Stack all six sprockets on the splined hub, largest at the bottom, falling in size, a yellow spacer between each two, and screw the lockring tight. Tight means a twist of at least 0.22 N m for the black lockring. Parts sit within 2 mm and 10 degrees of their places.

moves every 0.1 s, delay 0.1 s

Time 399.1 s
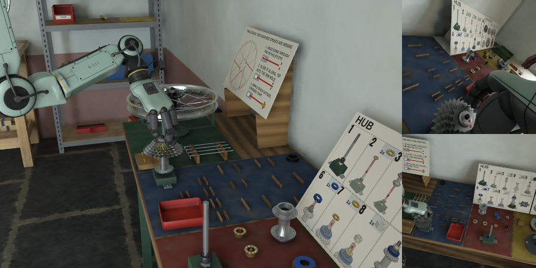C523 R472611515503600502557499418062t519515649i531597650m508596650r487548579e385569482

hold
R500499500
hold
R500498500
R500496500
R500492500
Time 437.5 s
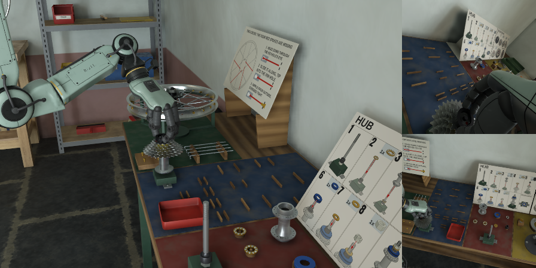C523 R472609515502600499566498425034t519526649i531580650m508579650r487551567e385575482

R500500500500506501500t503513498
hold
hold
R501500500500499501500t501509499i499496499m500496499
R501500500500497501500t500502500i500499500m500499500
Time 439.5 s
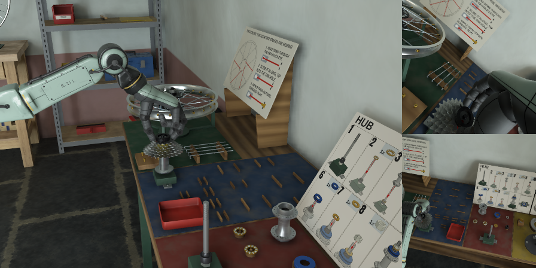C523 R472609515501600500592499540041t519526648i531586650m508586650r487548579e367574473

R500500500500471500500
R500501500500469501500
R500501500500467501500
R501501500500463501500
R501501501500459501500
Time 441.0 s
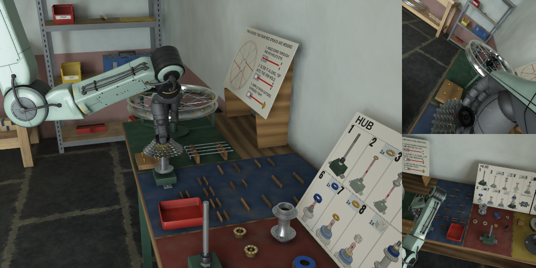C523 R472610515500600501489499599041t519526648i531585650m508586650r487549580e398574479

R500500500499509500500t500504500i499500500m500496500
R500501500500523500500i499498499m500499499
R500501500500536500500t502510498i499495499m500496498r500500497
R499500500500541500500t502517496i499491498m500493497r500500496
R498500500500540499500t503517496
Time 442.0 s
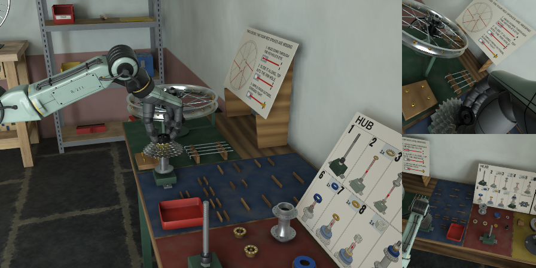C523 R472610515500600500579500561034t518529648i531582650m508581649r487549573e370575476

R500500501499529499500
R500500501500528499500t504518496r500501497
R500500501500528500500
R500500501500528500500
R500500501499529500500i499491498r500501498
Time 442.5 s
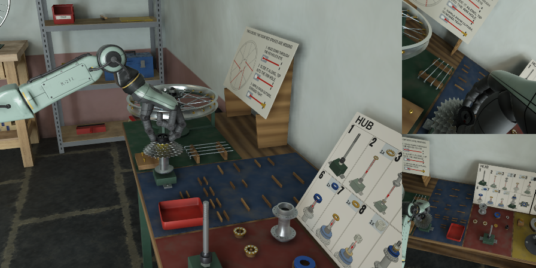C523 R472610515500600500599500512034t518529648i531582650m508581650r487550569e367574472

R500500501499531500500
R501500501500533500500
R501500501500536500500
R501500501499539501500
R501500501499542501500
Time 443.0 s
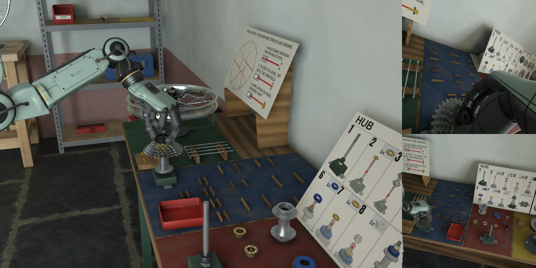C523 R472610515501600500588500453034t519529648i531582650m508581650r487551567e377575475

R501500501499540501500
R501500501499525501500
R501499501499509501500
R501499500
hold
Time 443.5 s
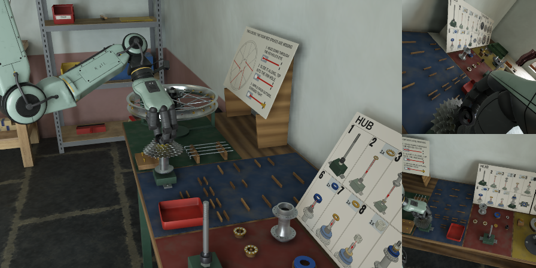C523 R472610515500600499552499415033t518529648i531582650m508581650r487551567e389575485

R501500500500500500500t503514497i499493499m500494498r500501500
R501500500500499500500t501505499i500498499m500498499
R501500500500498500500t500499500i500501500m500501500r500499500
R501500500500495500500r500499500
R501500500500490500500i500501500m500501500
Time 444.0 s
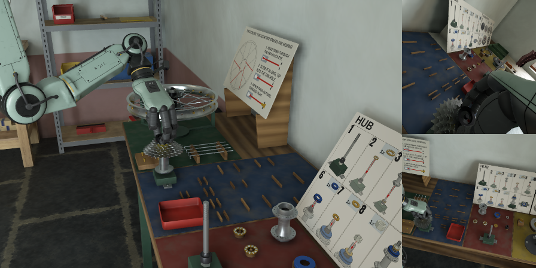C523 R472610515500600499553499415036t518528649i531583650m508582650r487551567e389575485

R500500500500477500500t500499500i500501500m500501500
R500500500500464500500t500499500i500503500m500502500
R499500499501460500500t500498500i500502500m500502500
R499500499501461500500m500502500
R499500500501465499500m500501500
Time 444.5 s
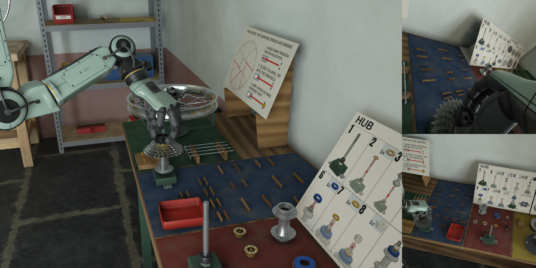C523 R472610515499600499587500450040t518525649i531585650m507584650r487551567e379575476

R500500500501468499500t500501500m500501500r500500501
R500500500501470500500t501501500r500499506
R500500500501471500500
R499500500500471499500r500499506
R500500500501472499500r500499504
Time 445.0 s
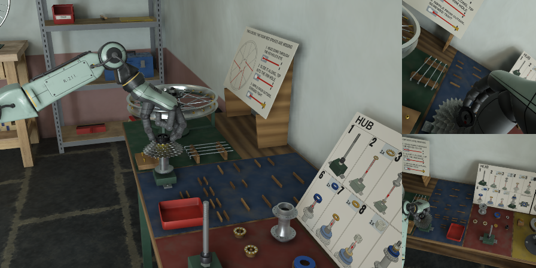C523 R472610515499600499600501509041t519526649i531585650m507585650r487550572e368574472

R500500500501473500500m501501500
R500500500501473500500r500499503
R501500500500472500500r500500502
R501500499500471501500r500500502
R500500499500469501500i500501500r500500502
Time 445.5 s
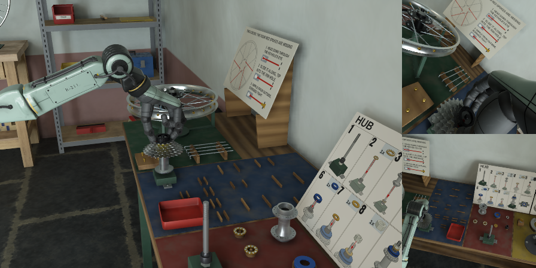C523 R472610515501600499581500559041t519526649i531585650m508586650r487548577e369575475

R500500500500467501500
R500501500500463501500
R500500500500459501500r500500501
R500500500500457501500
R501500500500460502500
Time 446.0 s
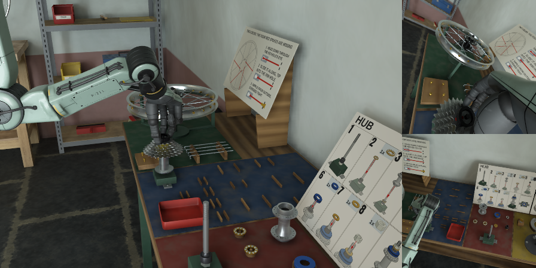C523 R472610515501600500526500596042t519526649i531586650m508586650r487548579e386575478

R501500500500475502500
hold
hold
hold
hold
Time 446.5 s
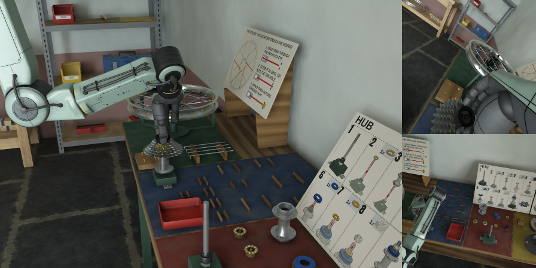C523 R472610515500600500488500599042t519526649i531586650m508586650r487548580e398574479

hold
hold
hold
R500500499
hold
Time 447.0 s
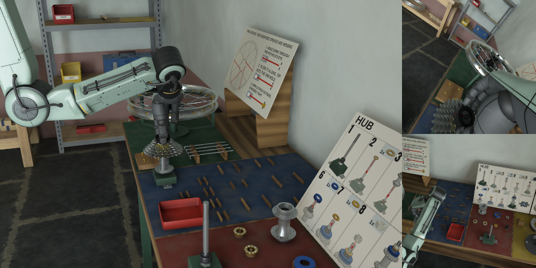C523 R472610515500600500488500599042t519526649i531586650m508586650r487548580e398574479

hold
hold
Rm499500500
Rm499500501
Rt500504500i500497500m500497500
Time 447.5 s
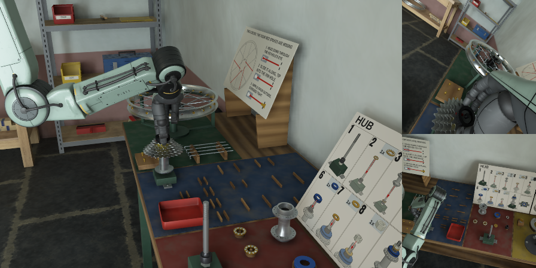C523 R473610515500600500488500599042t519526649i531586650m508586650r487548580e398574479

R500500500500501500500t500505500i500496500m500495500
R500501500500503500500t500505500i500496500m500495500
R500501500500505500500t500499500i500501500m500495500
R500500500499515500500t501504499i499499500m500499499
R500501500499530500500t501511498i499495499m500496498r500501497
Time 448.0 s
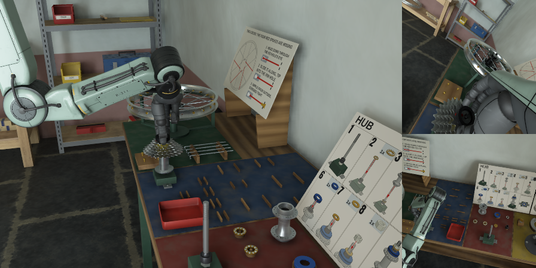C523 R473610515500600500493500600036t519528649i531584650m508583650r487548580e397574479

R499501500500539500500t502519496i499492498m500493497r500500496
R498500500500541499500t503519496
R499500500500539499500t504519496i499492499m500492498r500500497
R499500501500536499500r500500497
R499500501500534499500r500500497
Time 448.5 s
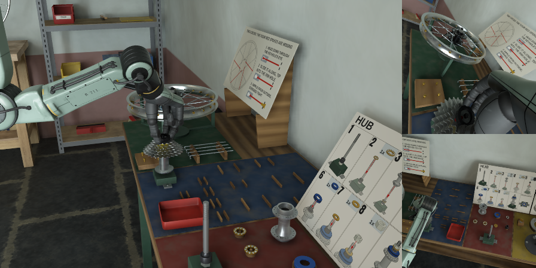C523 R473610515499600500556501583034t518530649i531583650m508582649r487548576e378575478

R499501501500531499500i499492498r500500497
R500501501500529499500r500501497
R500500502500529499500
R500500502500529500500r500501497
R500500502500528500500
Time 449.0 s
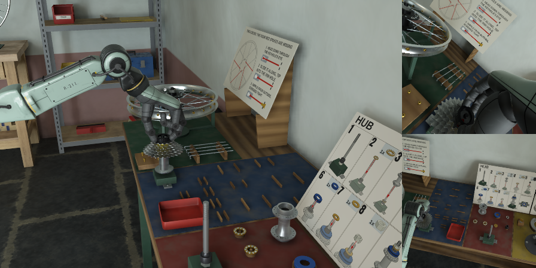C523 R472610515500600500592500538033t518529649i531582650m508581650r487549571e367574474

R500500502500528499500
R501501502500529499500t505519495r500502498
R501500502500530500500
R501500502499531500500
R502501502499533500500
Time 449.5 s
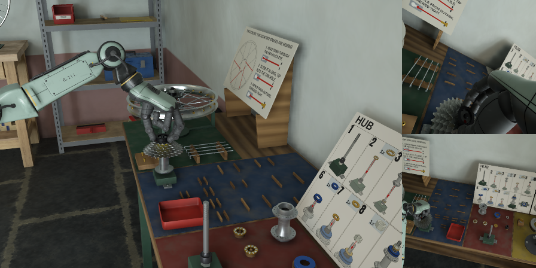C523 R472610515500600501599500484033t518530649i531582650m508581650r487551567e370575472

R502500502500537501500
R502500502500540501500
R502501502500542500500
R502500501499535500500t506519496
R503500501499519501500
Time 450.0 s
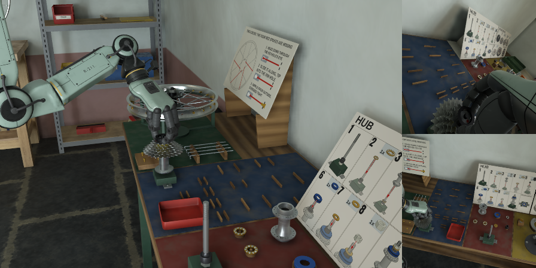C523 R472610515501600501565500424033t517529648i531582650m508581649r487552567e385575481

hold
hold
R503500500500499500500t505515497i499494499m500495498
R503500501500498500500t502506499i500498499m500498499
R503500501500495500500t499500500i500501500m500501500
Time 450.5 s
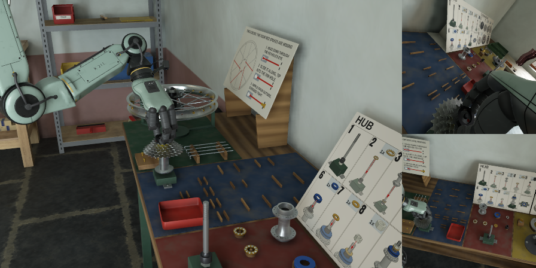C523 R472610515500600500552500415034t518529649i531582650m508581649r487552567e389575485

R502500501500490500500t499499500
R501501500501477500500i500501500m500501500
R501501500501464500500t501500500i500501500m500501500
R499500499500460500500t501498500i500503500m500503500
R499500499500461499500i500503500m500503500
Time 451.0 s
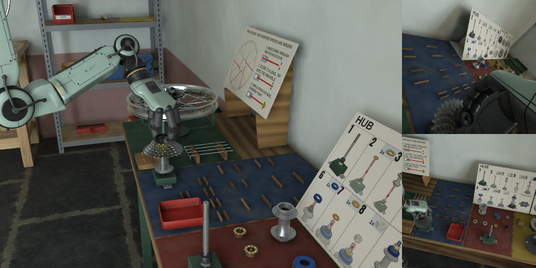C523 R473610515500600500578500437038t518526649i531583649m508582649r487552567e382575479

R500500500501464499500
R500500500501468500500i500499500
R500500500501470500500i500499500r500500501
R500500500501471499500m500501500r500499503
R500501500500472499500
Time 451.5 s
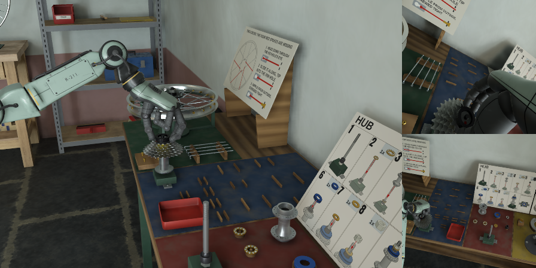C523 R473610515499600500600501498041t518525649i531585649m508585649r487552567e370575472

R500500500500472499500
R500500500501472500500
R500500500501472500500
R500500499500473500500
R500500499500471500500t500501500r500499502
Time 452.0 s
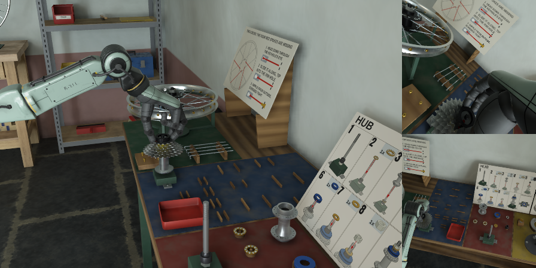C523 R473610515500600500587500550042t518525649i531585649m508586649r487551570e368574475

R500500500500469501500t501501500i500501501r500498505
R501500500500467501500r500498505
R501501500500464501500i500501500r500499505
R500501500500461501500r500500504
R500500500500458501500r500500503
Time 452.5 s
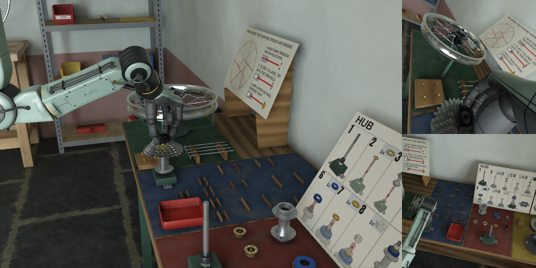C523 R473610515500600500542500591042t519525649i531586650m508586649r487549576e381575478

R500500500500459501500m500501501r500500502
R500500500499473501500
hold
hold
R499500500500501501500t501502500i500499500m501499500r500500501
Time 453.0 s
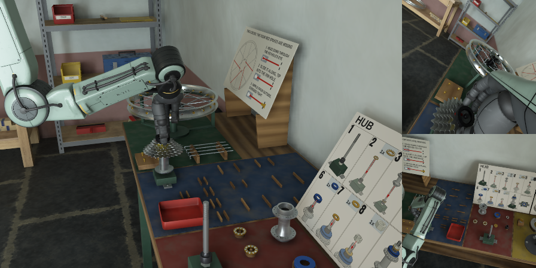C523 R473610515501600500488500599042t519525649i531586650m508586650r487549579e398574479

R500500500500502500500t501506500i500496500m500495500
R501500500500505500500m500495500
R500500500500509500500t500501500i500496500m500495500
R499500500499522500500t500502499i499500500m500499500
R499501500499536500500t501509498i499497499m500497498r500500499
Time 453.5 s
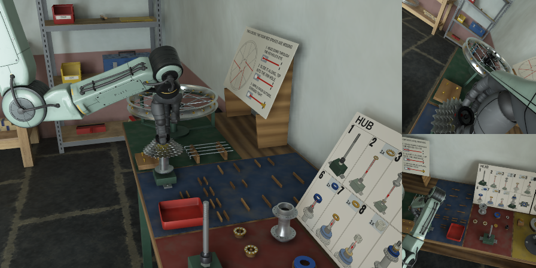C523 R473610515500600500496500600037t519527649i531583650m508583650r487549580e396574479

R499501500500541500500t502517497i499494499m500494498r500500496
R500500500500540500500t502520495i499492498m500492497
R500500500500537499500r500500496
R500500501499534499500i499491498m499491497r500500497
R500500501499532499500t503518496r500500497
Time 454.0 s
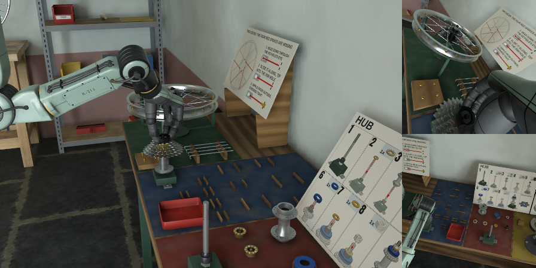C523 R472610515499600500561501579033t519530648i531583650m508582649r487549576e376575477

R500500501500531499500r500500497
R500500500500529499500m500492498r500501497
R501500500499528499500
R501500501499528499500r500501497
R501500501500528500500
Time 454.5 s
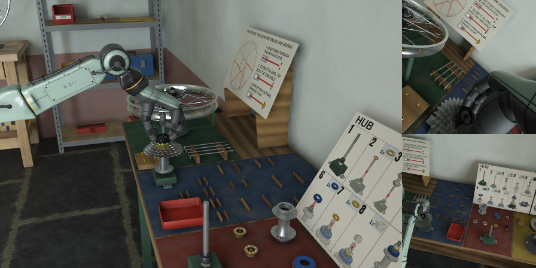C523 R472610515499600499594501533033t519530649i531582650m508581649r487549571e368574473

R501500501500528500500
R501500501499529500500r500501498
R501500501499531500500
R501500500499533500500
R501500500499536501500
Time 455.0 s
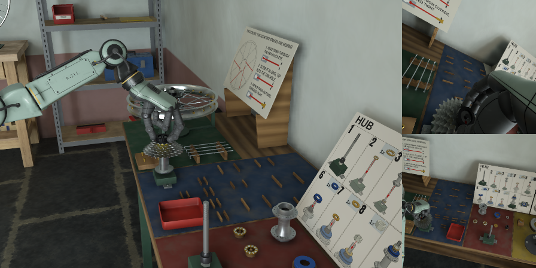C523 R472610515499600500598501478033t519529649i531582650m508581650r487551568e372575472

R501500501499539501500
R501500501499541501500
R501500500499539501500
R501500500499525501500t504519495r499501500
hold
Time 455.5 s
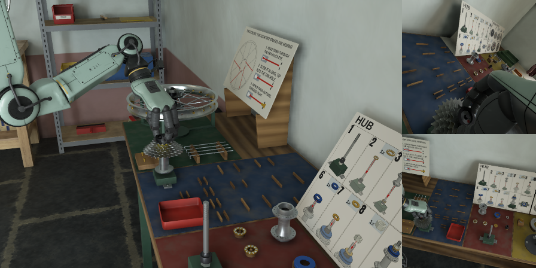C523 R472610515500600500559500419033t518529649i531582650m508581650r487551567e388575484

R501500500500501501500
hold
hold
R501500500500499501500t503515497i499494499m500495498
R501500500500498501500t501505499i500498499m500498499
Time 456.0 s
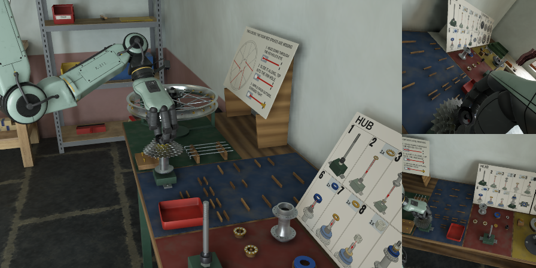C523 R472610515499600500552500415033t519529649i531582650m508581650r486552567e390575486

R501500500500495501500t500499500i500501500m500501500
R501500500500490500500
R501500500501478500500t500499500i500501500m500501500
R500501500501467501500i500501500m500501500
R499500499500462500500t500498500i500503500m500502500
